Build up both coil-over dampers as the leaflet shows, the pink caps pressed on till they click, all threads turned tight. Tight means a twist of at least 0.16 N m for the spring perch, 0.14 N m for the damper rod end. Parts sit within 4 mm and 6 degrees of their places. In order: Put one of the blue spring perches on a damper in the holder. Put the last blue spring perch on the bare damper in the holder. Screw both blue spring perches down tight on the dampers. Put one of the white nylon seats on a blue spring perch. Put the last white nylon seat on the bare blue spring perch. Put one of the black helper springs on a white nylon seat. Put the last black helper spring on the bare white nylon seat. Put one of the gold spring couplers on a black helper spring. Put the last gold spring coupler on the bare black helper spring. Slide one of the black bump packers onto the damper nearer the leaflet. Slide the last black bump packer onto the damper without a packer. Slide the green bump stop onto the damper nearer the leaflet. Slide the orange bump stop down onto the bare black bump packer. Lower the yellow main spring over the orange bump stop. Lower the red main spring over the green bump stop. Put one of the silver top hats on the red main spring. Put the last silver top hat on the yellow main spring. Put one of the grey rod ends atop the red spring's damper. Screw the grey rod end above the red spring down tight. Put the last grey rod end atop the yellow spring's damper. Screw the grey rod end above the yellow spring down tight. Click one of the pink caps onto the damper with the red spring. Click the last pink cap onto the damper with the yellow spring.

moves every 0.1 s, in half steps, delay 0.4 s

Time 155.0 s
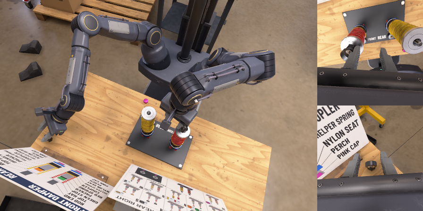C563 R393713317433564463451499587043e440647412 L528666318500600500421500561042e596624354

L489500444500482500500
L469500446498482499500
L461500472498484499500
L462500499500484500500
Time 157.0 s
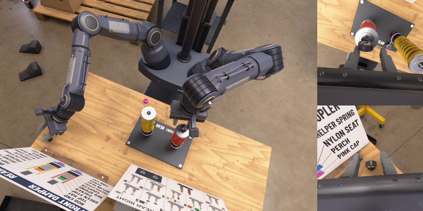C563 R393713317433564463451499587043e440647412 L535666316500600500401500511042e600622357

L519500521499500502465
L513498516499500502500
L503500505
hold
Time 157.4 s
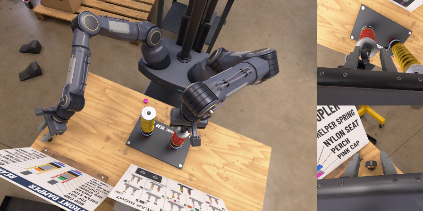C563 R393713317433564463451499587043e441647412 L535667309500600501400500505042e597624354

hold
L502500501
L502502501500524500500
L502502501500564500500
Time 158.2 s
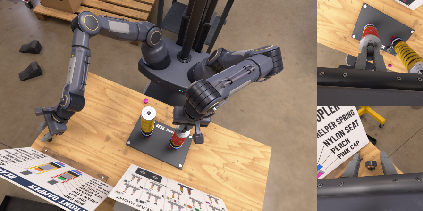C563 R393713317433564463451499587043e440647412 L537667311500600500401500511013e600623356

L502502501500548500500
L502502501500524500500
hold
hold
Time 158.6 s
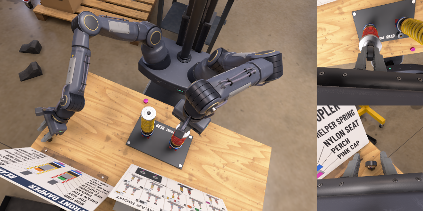C563 R393713317433564463451499587043e440647412 L537667311500600500431500573013e601625353

R503518503 L502500501500506500527
R503538503498498499500
R503546503
R504542501500498500464
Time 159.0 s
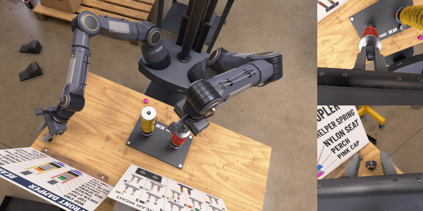C563 R393713317433564463451499587043e440647412 L537667311500600500442500581015e601626352

R504528501
R503512503500498500500 L505498504
L517492511
L533488520
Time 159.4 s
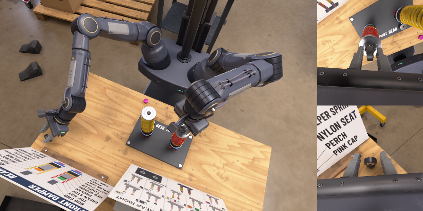C563 R393719317434564462451500587043e440650411 L537667311500600500443500582034e601626352

L557496522498496506500
R502496501 L573512519493494512500
R503488500 L571536502489492517500e584480559
R503478500 L561558483486490520500
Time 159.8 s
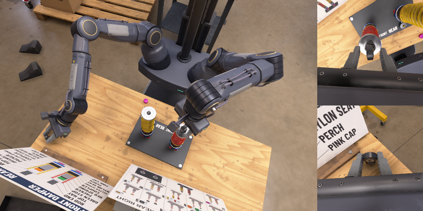C563 R393723318434564462450500586030e439651411 L538666312500600500444500583042e603625353

R513454500500498500500 L553570471485490521500
R529432503500496500500 L550572468481488523500
R553418505500494500500 L551572467481488523500
R571422505500492500500e521454525 L550572468479488522500
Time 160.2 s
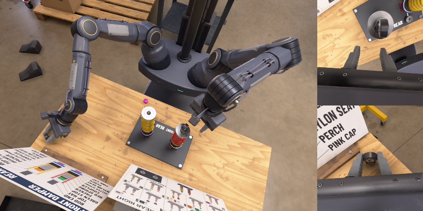C563 R393722318434565462450500586029e439650411 L553671314491599493440500580042e622619367

R586422504500488500500e522454526 L551574467479488522500
R586428506500488500500 L548568467482490519500
R586428506500488500500 L541558472486492514500
R589428506500488500500 L532548480488494511500
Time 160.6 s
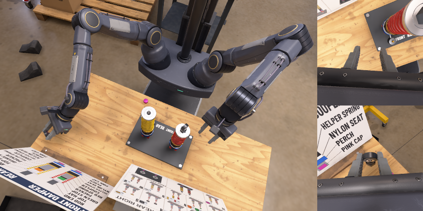C563 R399711318435565460447500585029e442643414 L562685308478596481434500575042e628617376

R586430506500488500500 L516522493
R589428506500486500500 L506506499
R587428505500486500500
R584428505500488500500e521476515
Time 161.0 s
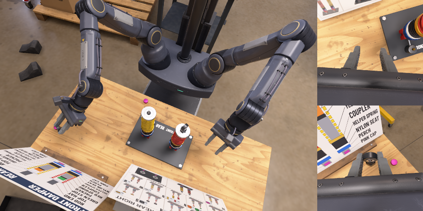C563 R418694319439564454440500580029e448633420 L572701301467589467429500570042e632617380

R589426506500486500500e520480514 L502498501
R586430506500486500500
R589430506500486500500
R590432507500488500500
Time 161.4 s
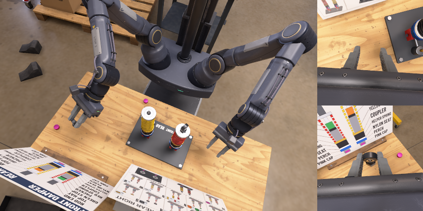C563 R439677320444564447431500573029e456623426 L574704300465587464428500569042e633618380

R593434507500488500500
R594442506500488500500
R601456506500486500500
R607470509500488500500e520496475
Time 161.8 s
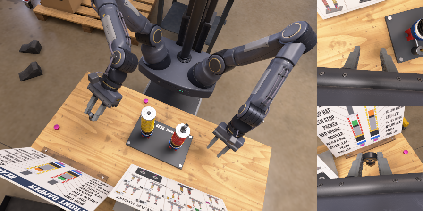C563 R455664321449564443425500566029e460620428 L574704300466587464428500569042e633618380

R607490509498490499500e520500467
R607504509498490499500e524502462
R594512508500492500500
R576512509500494500500
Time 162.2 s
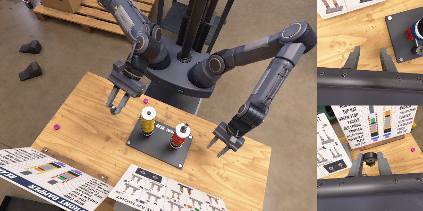C563 R479652322455565438419499558029e466617425 L574704300466587464428500569042e633618380

R542508506
hold
hold
hold
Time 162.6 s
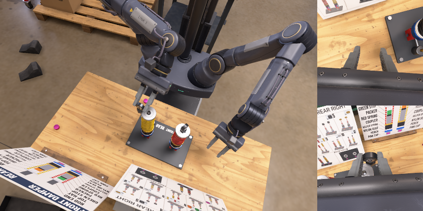C563 R501653323459565435415500553029e472617418 L575704300466587464428500569042e633618380

hold
hold
hold
R497498503 L497498503
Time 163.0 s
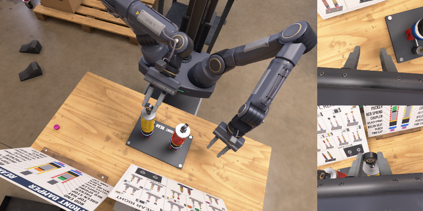C563 R504653324460565435415500552029e472617417 L575704300466587464428500569042e633618380

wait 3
R501500506 L500498503
R499504507
R501508506
R500512503
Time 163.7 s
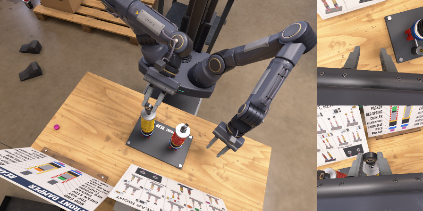C563 R504653324460565435415500552029e472617417 L574704300466587464428500569042e633618380

R500516503
R499514502
R499510502
R497506503500502500500
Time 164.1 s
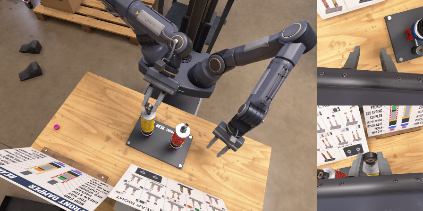C563 R504655324460565435415500552029e472617418 L574704300466587464428500569042e633618380

R497502503500516500500
R497502503500530500500
R497502503500536500500
R497502503500538500500
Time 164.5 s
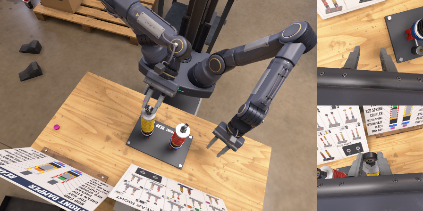C563 R504658324460565435415500552030e472617417 L574704300466587464428500569042e633618380

R496502505500538500500
R496502505500536500513e534516456
R497500503500522500500
hold
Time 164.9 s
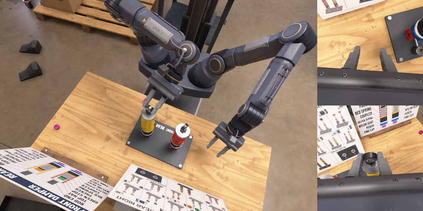C563 R504658324445565447430500572029e479618409 L574704300466587464428500569042e633618380

hold
R497500503501500498500
R497500503509500486500
R500502503518500476500
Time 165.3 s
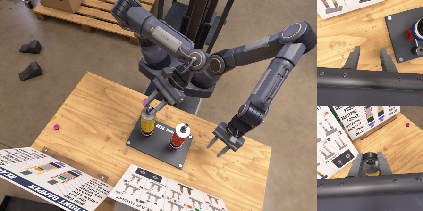C563 R504658325437565457443500583029e484620404 L574704300466587464428500569042e633618380

R502502504521500468500
R502502504521500468500
R500502503521500468500
R500502503521500468500
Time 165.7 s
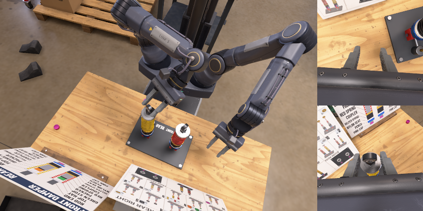C563 R504658325441570460444500583042e483621404 L574704300466587464428500569042e633618380

R500502503523500467500
R502500504523500467500e496514483
R502500504521500468500
R502500504521500468500
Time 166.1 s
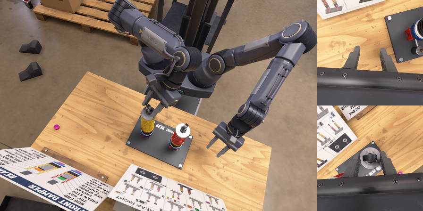C563 R504659325460588473443500583042e480623401 L574704300466587464428500569042e633618380

R499502504521500468500
R497502503520500473500e507516480
R484500494513502482500
R468498489504504493500
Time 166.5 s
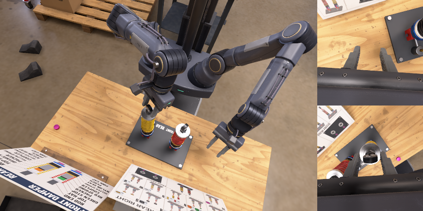C563 R505659325483598489443500583042e479626398 L574704300466587464428500569042e633618380

R461500509
R463500535500504500500
R474498546
R490498546500504500500
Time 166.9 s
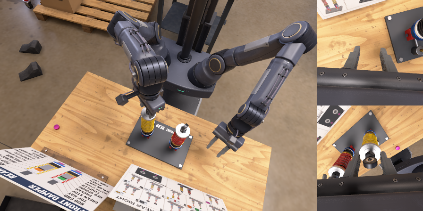C563 R503660324500600500444500583042e480630393 L574704300466587464428500569042e633618380

R521498546500504500500
R549498538500504500500
R554498516500502500500
R540498489500504500500
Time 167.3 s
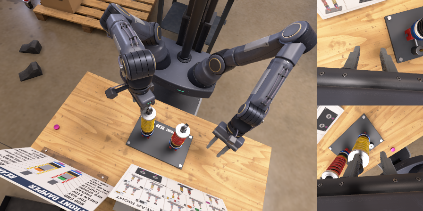C563 R496660330500600500446500584042e473628399 L574704300466587464428500569042e633618380

R526500469
R509500461500504500500
R476500460500504500500
R449500468500504500500
